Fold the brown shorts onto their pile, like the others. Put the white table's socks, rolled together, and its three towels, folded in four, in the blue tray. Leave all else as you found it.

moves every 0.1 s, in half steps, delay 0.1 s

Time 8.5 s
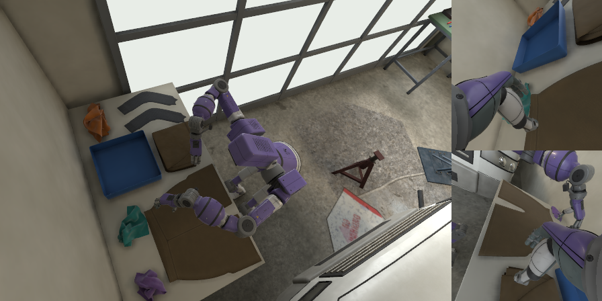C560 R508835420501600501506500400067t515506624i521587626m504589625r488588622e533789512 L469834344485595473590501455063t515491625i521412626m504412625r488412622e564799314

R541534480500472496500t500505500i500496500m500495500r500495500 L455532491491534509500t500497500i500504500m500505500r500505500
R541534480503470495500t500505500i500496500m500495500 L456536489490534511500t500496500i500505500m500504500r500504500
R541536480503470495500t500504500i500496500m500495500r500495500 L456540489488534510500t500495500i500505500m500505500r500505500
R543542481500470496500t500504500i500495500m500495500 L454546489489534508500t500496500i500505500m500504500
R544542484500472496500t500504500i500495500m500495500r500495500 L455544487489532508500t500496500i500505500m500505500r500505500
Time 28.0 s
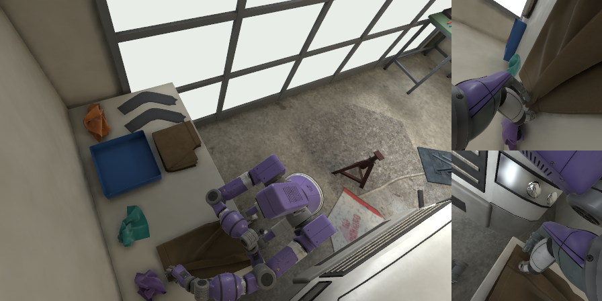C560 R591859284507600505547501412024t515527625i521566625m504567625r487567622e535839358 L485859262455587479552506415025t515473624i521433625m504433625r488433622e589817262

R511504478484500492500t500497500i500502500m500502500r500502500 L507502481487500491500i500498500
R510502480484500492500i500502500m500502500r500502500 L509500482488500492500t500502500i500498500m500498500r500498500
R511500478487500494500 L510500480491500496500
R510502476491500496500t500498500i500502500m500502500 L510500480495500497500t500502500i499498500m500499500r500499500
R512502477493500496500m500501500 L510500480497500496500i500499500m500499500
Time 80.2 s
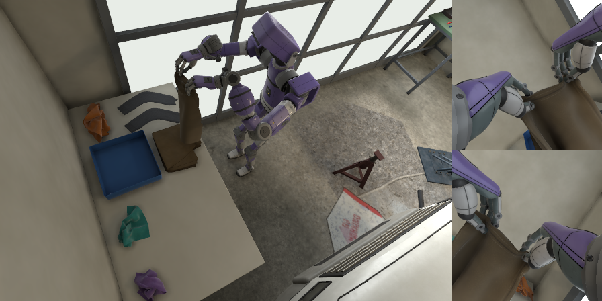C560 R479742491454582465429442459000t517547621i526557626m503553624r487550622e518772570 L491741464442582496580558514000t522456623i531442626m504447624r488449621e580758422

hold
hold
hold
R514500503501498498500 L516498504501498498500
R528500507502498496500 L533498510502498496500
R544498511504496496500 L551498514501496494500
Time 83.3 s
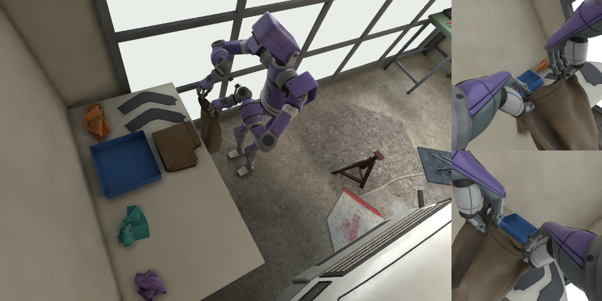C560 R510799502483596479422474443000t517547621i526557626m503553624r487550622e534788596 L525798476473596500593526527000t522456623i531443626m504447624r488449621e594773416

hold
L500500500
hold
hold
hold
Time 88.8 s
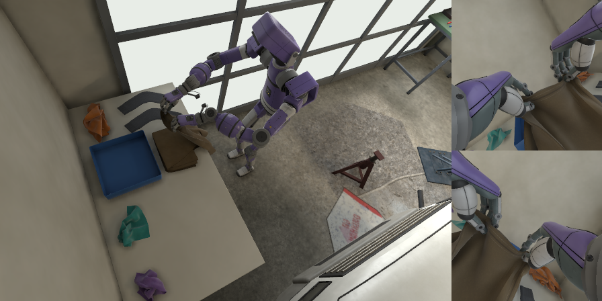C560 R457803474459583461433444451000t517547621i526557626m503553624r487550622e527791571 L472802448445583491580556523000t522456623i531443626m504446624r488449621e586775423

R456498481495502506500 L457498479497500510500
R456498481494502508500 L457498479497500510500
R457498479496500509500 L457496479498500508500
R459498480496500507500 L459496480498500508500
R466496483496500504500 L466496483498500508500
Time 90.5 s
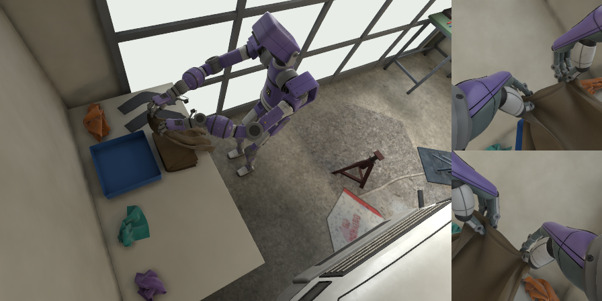C560 R441802466453576456438436455000t517547621i526557626m503553624r487550622e525786557 L456801440437577489574564521000t522455623i531443626m504446624r488449621e578775432

hold
hold
hold
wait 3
R506486501503500499500 L506486501503500499500
R513470504507502499500 L513472502504500497500
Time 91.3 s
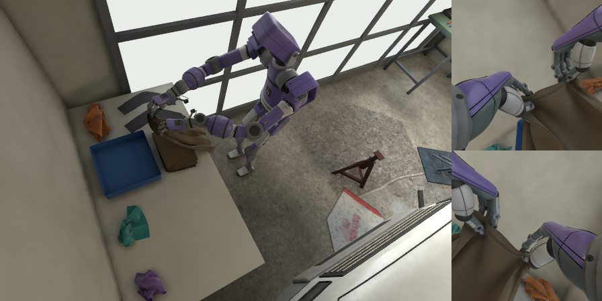C560 R442801466453577457438436454000t517547621i526557626m503553624r487550622e525786557 L457800441437577490574563521000t522455623i531443626m504446624r488449621e578775431

R521450506510502498500e484476519 L521456503506500496500
R526444506511500496500 L526452506509500495500e511466468
R526442506512500495500 L527446504509500495500
R528442507513500495500 L528446507510500494500
R530440506513500495500 L530448508510502494500
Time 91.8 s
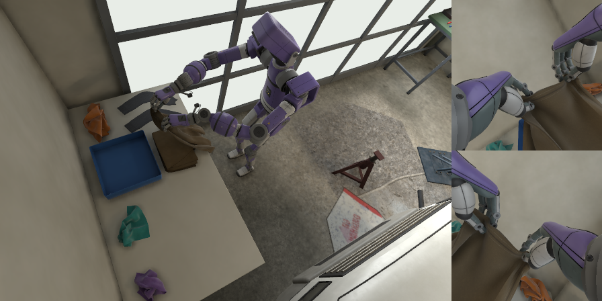C560 R447789468454581464436442450000t517547621i526557626m503553624r487550622e521781561 L462789442440580494576560525000t522455623i531443626m504446624r488449621e580768425

R530442508512502495500 L530448508510502494500
R530442508512502495500 L530448506510500494500
R530440506513500495500 L530446508510500494500
R530442506513500495500 L530450506509502495500e515466478
R532442507513502495500 L532450507509502495500
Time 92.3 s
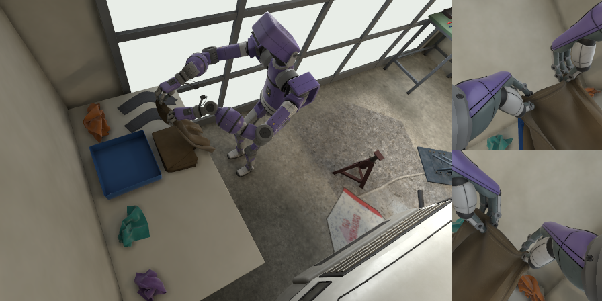C560 R455774470457587474434451444000t517547621i526557626m503553624r487550622e518773562 L470776444444583501579553530000t522455623i531443626m504446624r488449621e584761419

R532442507512502495500 L534450508509502495500
R534442508511500496500 L533446510509502495500
R534442508511502496500e490456493 L533450510508502493500
R534444508511502496500 L533452510508502493500
R534442508511502496500 L535450511509502495500
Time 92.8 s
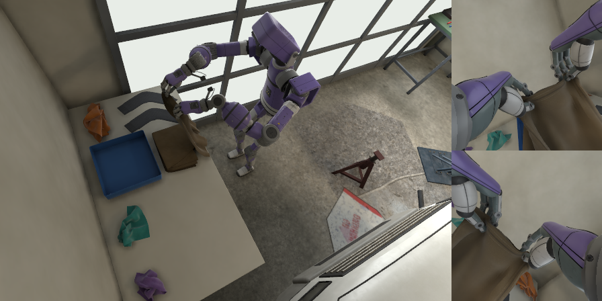C560 R465757473460590484431459440000t517547621i526557626m503553624r487550622e515761559 L480762447448585509582546533000t522456623i531443626m504446624r488449621e589752414

R536446509511502496500 L533452510509502495500
R536446509511502496500 L533452510507502495500
R536446509512502495500 L535452511507502495500e513468491
R537444507512502495500 L537452511509502495500e516468490
R537448507511502496500 L535456511509502495500
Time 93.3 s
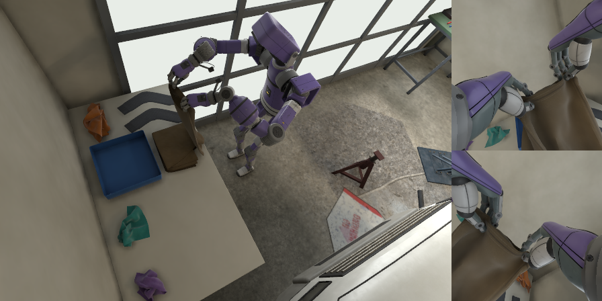C560 R474744475464593494429468438000t517547621i526557626m503553624r487550622e514750555 L489750450452586516584541535000t521456623i531443626m504446624r488449621e593745411

R530460508508500497500 L529464510506502496500
R520472505505500498500 L520476505504502497500
L509488504
R502494501 L502496501501500498500
L500500500
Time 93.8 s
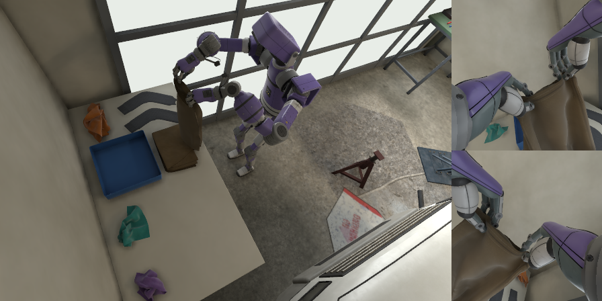C560 R479738476465594498428471437000t517547621i526557626m503553624r487550622e514745553 L494745451453586519585538535000t521456623i531443626m504446624r488449621e594743410

hold
hold
hold
hold
hold
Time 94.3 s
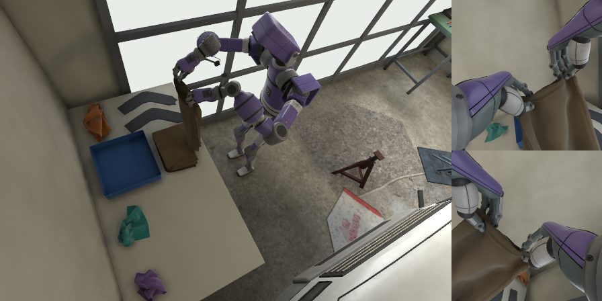C560 R479737476465594498428471437000t517547621i526557626m503553624r487550622e514745553 L494745451454587519586538535000t521456623i531443626m504446624r488449621e594742410

hold
hold
hold
hold
hold
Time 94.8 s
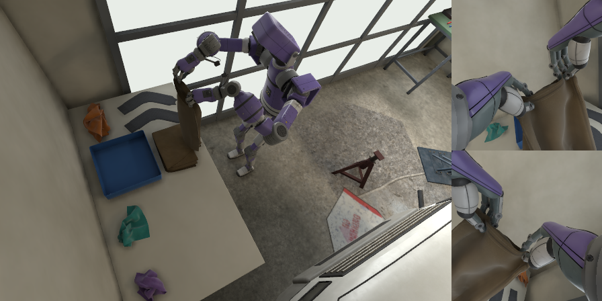C560 R479737476465594498428471437000t517547621i526557626m503553624r487550622e514745553 L494745451454587519586538535000t521456623i531443626m504446624r488449621e594742410

hold
hold
hold
hold
hold
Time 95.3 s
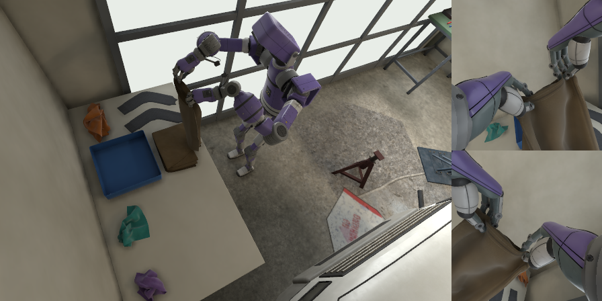C560 R479737476465594498428471437000t517547621i526557626m503553624r487550622e514745553 L494745451454587519586538535000t521456623i531443626m504446624r488449621e594742410

hold
hold
hold
hold
hold
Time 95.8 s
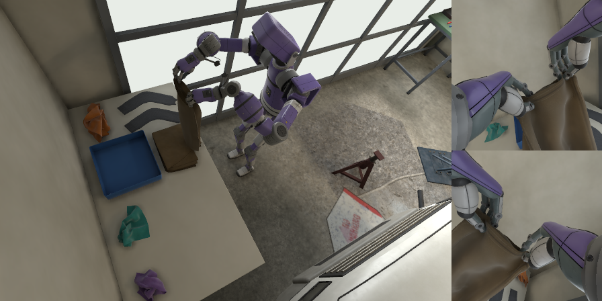C560 R479737476465594498428471437000t517547621i526557626m503553624r487550622e514745553 L493745451454587519586538535000t521456623i531443626m504446624r488449621e594742410

hold
hold
hold
hold
hold
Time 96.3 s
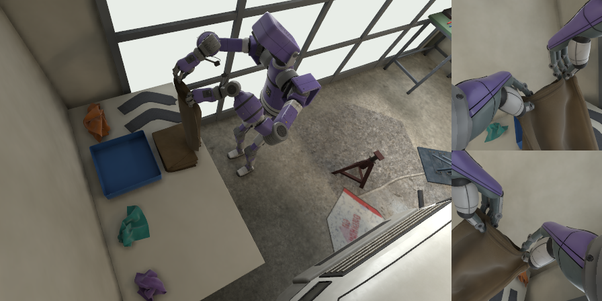C560 R479737476465594498428471437000t517547621i526557626m503553624r487550622e514745553 L493745451454587519586538535000t522456623i531443626m504446624r488449621e594742410

hold
hold
hold
hold
hold
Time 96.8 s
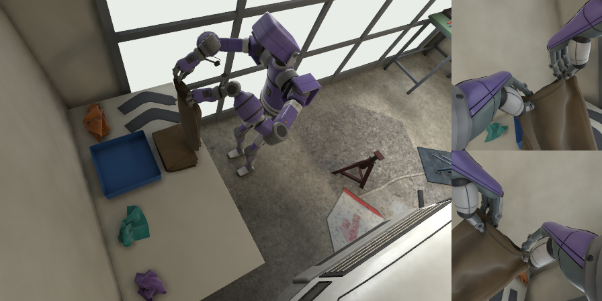C560 R479737476465594498428471437000t517547621i526557626m503553624r487550622e514745553 L493745451454587519586538535000t522456623i531443626m504446624r488449621e594742410

hold
hold
hold
hold
hold
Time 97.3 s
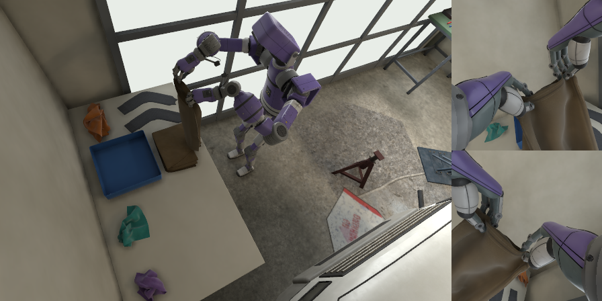C560 R479737476465594498428471437000t517547621i526557626m503553624r487550622e514745553 L493745451454587519586538535000t522456623i531443626m504446624r488449621e594742410

hold
hold
hold
hold
hold
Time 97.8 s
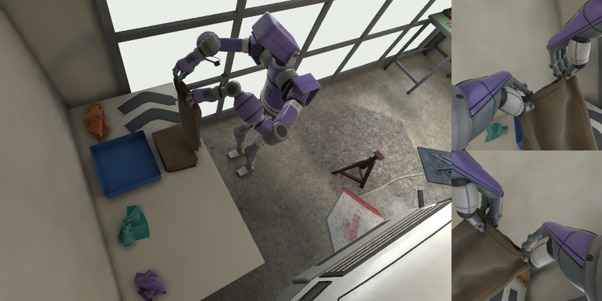C560 R479737476465594498428471437000t517547621i526557626m503553624r487550622e514745553 L493745451454587519586538535000t521456623i531443626m504446624r488449621e594742410

hold
B500502500
B500505500
B499508500
B499511500
R503500499 B498513500
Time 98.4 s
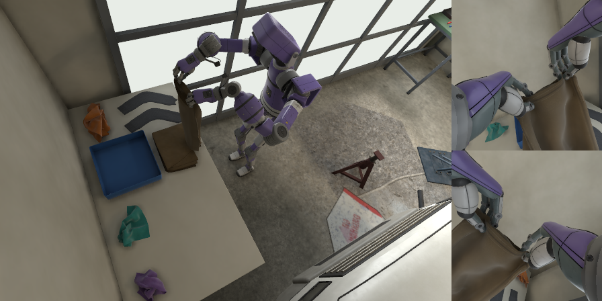C560 R479737475465594497428471437000t517547621i526557626m503553624r487550622e515745551 L494745450454587519586538535000t521456623i531443626m504446624r488449621e595742409

B498516500
B498518500
B498521500
B498523500
B498526500
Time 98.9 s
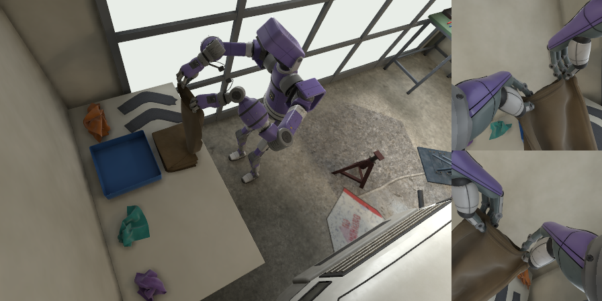C560 R485738467465594498428471437000t517547621i526557626m503553624r487550622e521745542 L500745442454587519586538535000t521456623i531443626m504446624r488449621e601742399

B497528500
B497530500
B497532500
B497534500
B496536500
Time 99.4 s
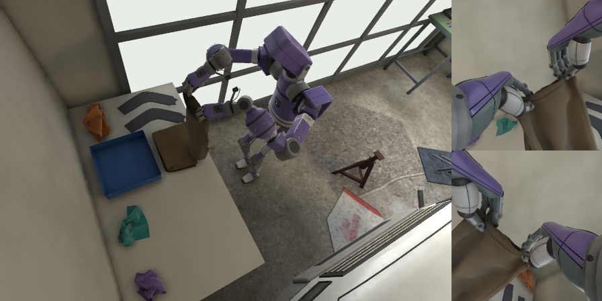C560 R492737455465594498428471437000t517547621i526557626m503553624r487550622e527745531 L507745430454587519586538535000t521456623i531443626m504446624r488449621e607742389

B496536500
B496538500
B496539500
B496541500
B496541500
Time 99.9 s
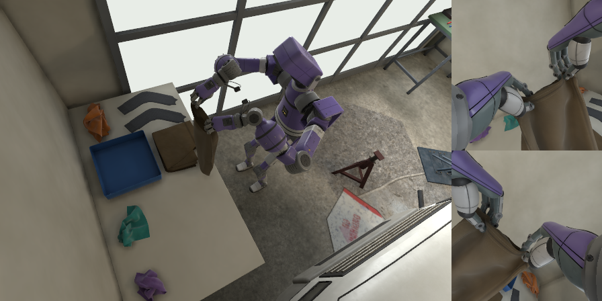C560 R502737439465594497428471437000t517547621i526557626m503553624r487550622e538745515 L517745414454587519586538535000t521456623i530443626m504446624r488449621e618742372

B496541500
B496542500
B496541500
B496541501
B496542500
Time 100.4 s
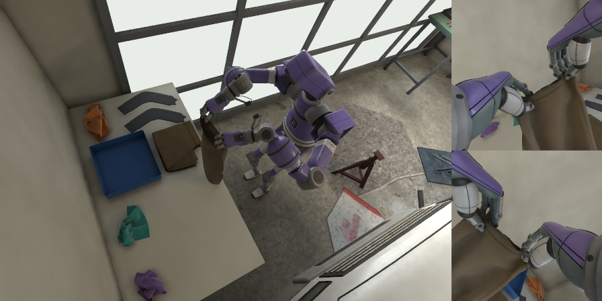C560 R514737420465594498428471437000t517547621i526557626m503553624r487550622e549745496 L529745395454587519586538535000t521456623i530443626m504446624r488449621e629742354

B496541500
B496540500
B496538500
B496538500
B496537500
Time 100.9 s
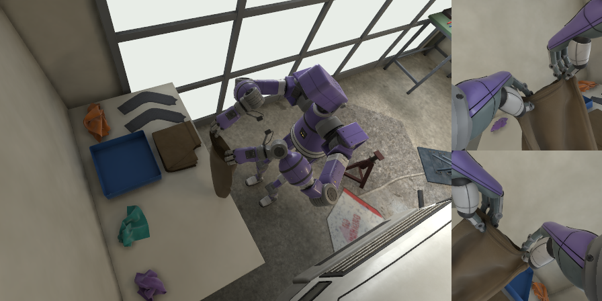C560 R525738402465594498428471437000t517547621i526557626m503553624r487550622e560745478 L540745377454587519586538535000t521456623i531443626m504446624r488449621e640742336

B496535500
B497534500
B497532500
B497530500
B497528500
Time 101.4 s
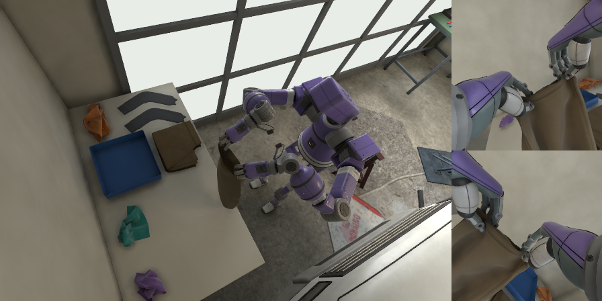C560 R535737386465594498428471437000t517547621i526557626m503553624r487550622e570745463 L550745361454587519586538535000t521456623i531443626m504446624r488449621e650742320

B497526500
B498524500
B498521500
B498518500
B498516500
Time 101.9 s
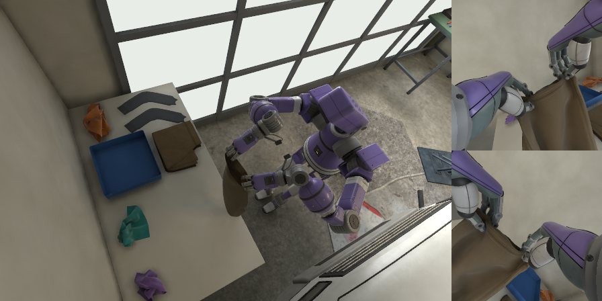C560 R542737375465594498428471437000t517547621i526557626m503553624r487550622e577745451 L557745350454587519586538535000t521456623i530443626m504446624r488449621e657742309

B499513500
B499510500
B499507500
B499505500
hold
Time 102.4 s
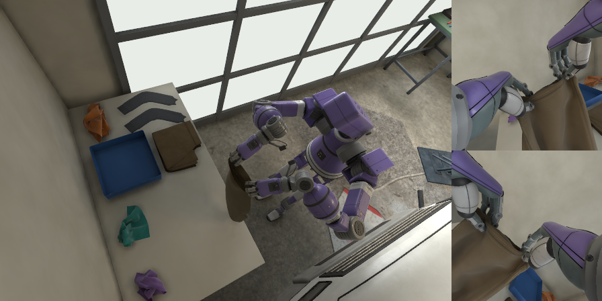C560 R545738369465594498428471437000t517547621i526557626m503553624r487550622e581745446 L560745344454587519586538535000t521456623i530443626m504446624r488449621e661742303

hold
hold
hold
hold
hold
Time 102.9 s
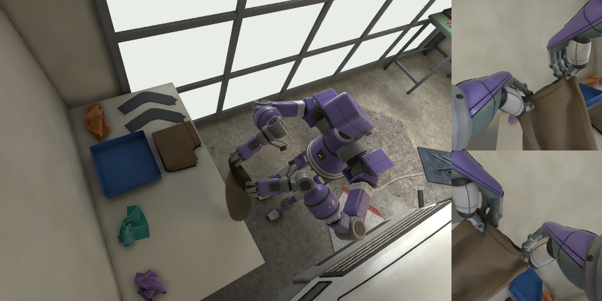C560 R546738369465594498428471437000t517547621i526557626m503553624r487550622e581745446 L560745344454587519586538535000t521456623i530443626m504446624r488449621e661742303

hold
L500500500
R506504501500504500500 L504504502500504500500
R520510505499508497500 L513508502498508499500
R534516508499514497500 L521514503499514497500
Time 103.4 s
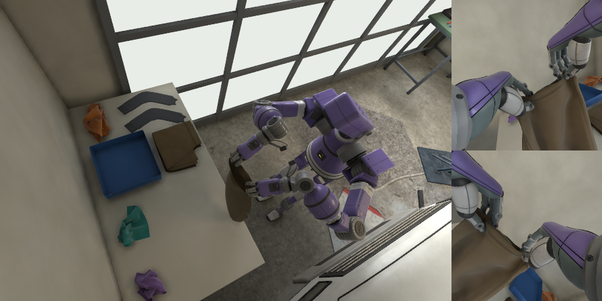C560 R546738369465594498427471438000t517547621i526557626m503553624r487550622e581745445 L561745344454587520586538535000t521456623i530443626m504446624r488449621e661743303

R546522511499520497500 L527518504497520496500
R552526512500522496500e500502496 L530522503498524495500
R555526511498524495500e499486502 L531522504498524495500
R554524513498524495500e499472506 L530522506498524495500
R552524512500524496500e501470503 L530520506497524496500
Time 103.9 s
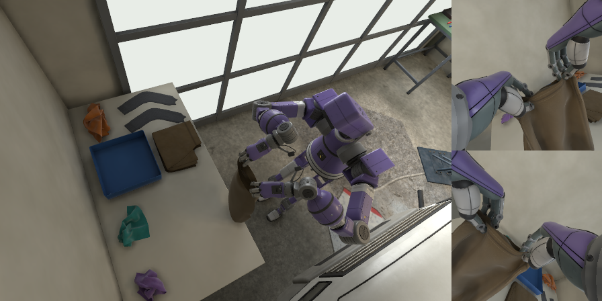C560 R558744372468595502417473451000t517547621i526557626m503553625r487550622e581746445 L567750345461589525592535519000t521456623i530443626m504446624r488449621e667746299

R551524514501522494500t503526485e503458504 L529522505496524496500
R553526510499522493500e505436512 L529524505496524494500
R552526512498524495500e510424512 L530524506498524495500
R553526515498524495500e513426504 L532524507498524495500
R547524512498520495500e514438498 L527520504498520495500
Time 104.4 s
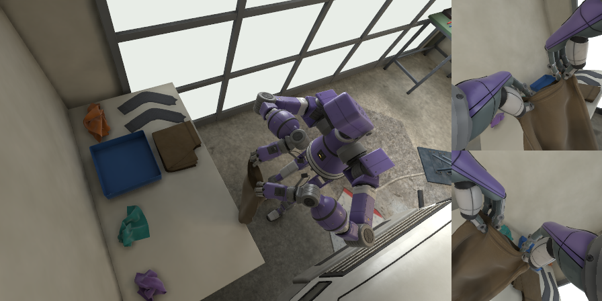C560 R571751376472596507408475470000t517547621i526557626m503553625r487550622e582733447 L575756347470591530595532498000t521456623i531443626m504446624r488449621e674748297

R534518508500516496500e512456495 L519514503497514496500
R518506504500510496500e509472495 L510506503499508497500
L504504502501504498500
hold
R500500500
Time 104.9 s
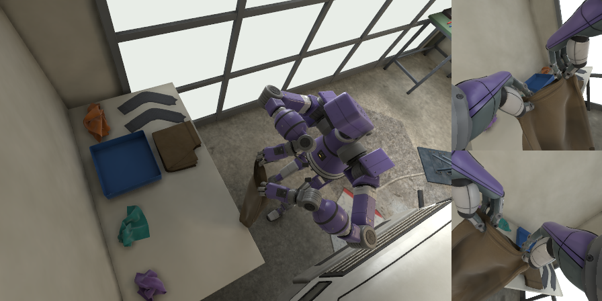C560 R579755378476597509404478481000t517547621i526557626m503553625r487550622e585723447 L580760348476592532595529487000t521456623i530443626m504446624r488449621e676750296

hold
hold
hold
R500502500 L500502500
R498516499e493514496 L498516499e491528500
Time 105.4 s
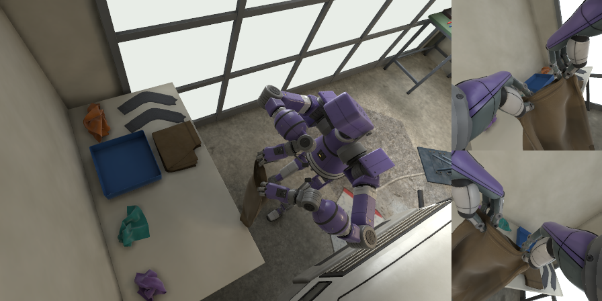C560 R579755378476597509404479481000t517547621i526557626m503553625r487550622e585723447 L580760348476592532595529487000t521456623i530443626m504446624r488449621e676750296

R496534498501500498500e487526494 L498536499501500498500e481560497
R496548498e482536491 L498552499502502496500e476582495
R498552499501500498500e483536494 L498552499e476586495
R500554500e487536496 L500554500e481584497
R502548501e489532495 L502546501500500500500e484572496
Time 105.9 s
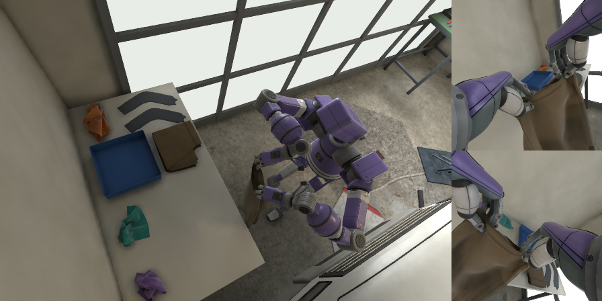C560 R578764377478597510404480481000t517547621i526557626m503553625r487550622e581730446 L579770348478592533595528486000t521456623i530443626m504446624r488449621e672765295

R502538501e491530496 L502538501e484562496
R502536501e493532496 L502534501e484558496
R502540501e493534496 L502538501e486562497
R502540501e495534497 L500538500e485560499
R502536501e495534497 L502536501499500502500e487556500
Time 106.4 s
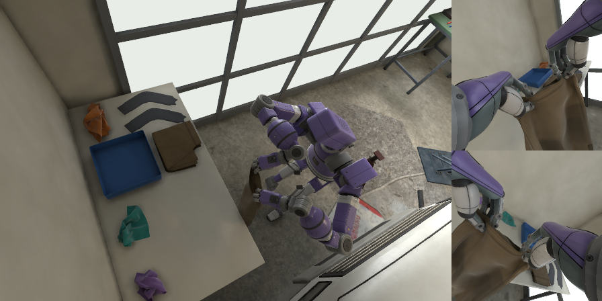C560 R579776378478597510404480481000t517547621i526557626m503553625r487550622e579739445 L580782348478592533595528487000t521456623i530443626m504446624r488449621e669783294

R502536501499500502500e496534496 L502536501e488554501
R502534501e497530496 L502534501e488550501
R500534500e499530497 L500534500e487550503
R500532500e499530497 L502530501e486550502
R502518501499500502500e501524498 L502518501499500502500e483542503
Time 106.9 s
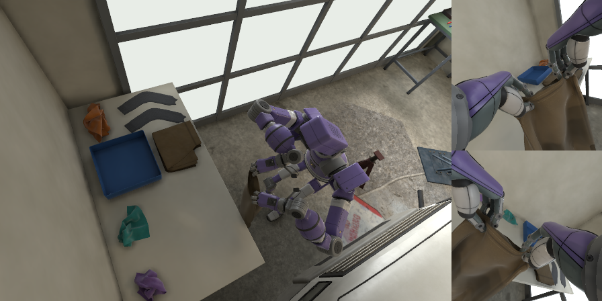C560 R579786378477597510404479481000t517547621i526557626m503553625r487550622e578747444 L580792348477592532595528487000t521456623i530443626m504446624r488449621e666797295

L502504501e487526505
hold
hold
hold
hold
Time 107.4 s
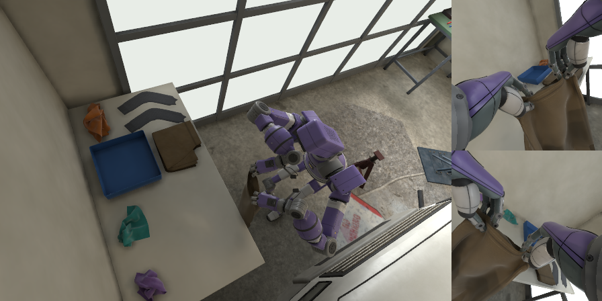C560 R579788378476597509404478481000t517547621i526557626m503553625r487550622e578750444 L580793348476592532595529487000t521456623i530443626m504446624r488449621e663803295

hold
hold
hold
hold
R491510496e503494504 L491510496
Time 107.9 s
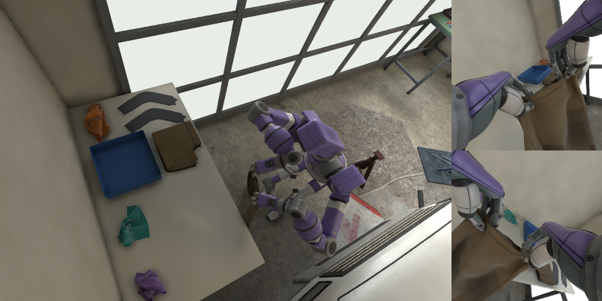C560 R579788378476597509404478481000t517547621i526557626m503553625r487550622e578750444 L580793348476592532595529487000t521456623i530443626m504446624r488449621e663803295

R482520491e505486507 L483518489498500499500
R471530486497500501500e505488507 L474528485
R469534482497498501500e502494505 L470532483497498501500
R465538480497498501500e496508500 L469538480496498500500
R465536480497498501500e491520496 L468536480
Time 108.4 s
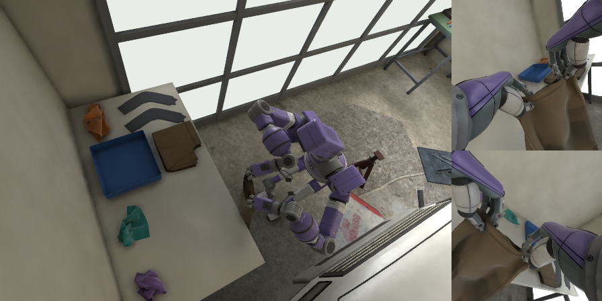C560 R574794375476597508404478481000t517547621i526557626m503553625r487550622e579748445 L575799345476592531595529487000t521456623i530443626m504446624r488449621e662805296

R465540480496498500500e487528498 L468534480497498501500
R466540483e490524497 L468536480497498501500
R464538482497498501500 L468536480497498501500
R465540480497496501500 L468536480498498499500
R465540480 L468534480496498500500
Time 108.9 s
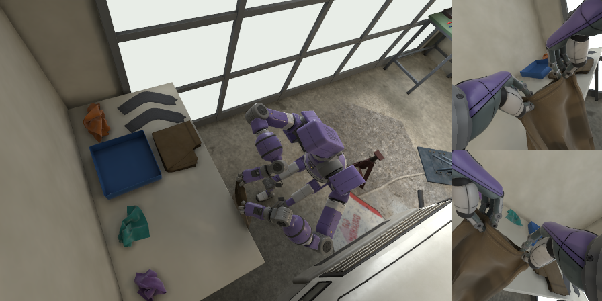C560 R564805369476597506405477479000t517547621i526557626m503553625r487550622e576756444 L566809339476593528595528488000t521456623i531443626m504446624r488449621e660809299

R465540480496498500500 L467536481496498500500
R465540480 L467536481
R466536483497498501500 L469534480497498501500
R474528485497498501500 L477526484497498501500
R483520489 L483518489
